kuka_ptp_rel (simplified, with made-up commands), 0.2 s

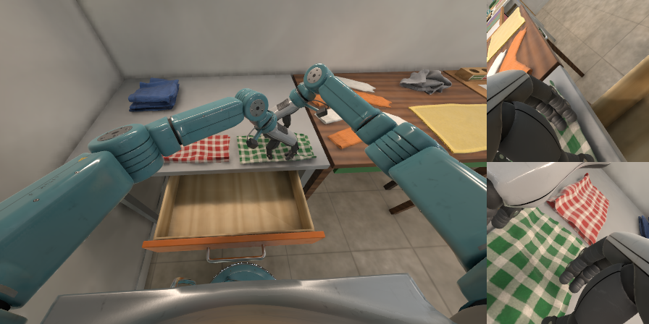R joints 75 22 -54 53 90 -81 -68, 604 -142 857, 0 0 -100, 1 100 0, 42, tips 15 18 124, 21 75 125, 4 75 125. L joints 81 -2 -79 65 85 -59 -30, 496 -143 856, 0 0 -100, 0 100 0, 42, tips 15 -19 124, 22 -75 125, 4 -75 125. Torso joints 250. Base. Head -3 54. Camera 164 -4 1294, 58 -3 -81, -5 -100 0

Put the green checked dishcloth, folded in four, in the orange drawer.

R: PTP_REL {A1 -0.08, A2 -0.23, A3 -0.04, A4 -0.60, A5 -0.06, A6 0.22, A7 -0.49}
L: PTP_REL {A1 0.44, A2 -0.14, A3 -1.16, A4 -0.71, A5 1.09, A6 0.95, A7 -0.50}
L: GRIP(41.3)
SET_torso({t1 -1.4})
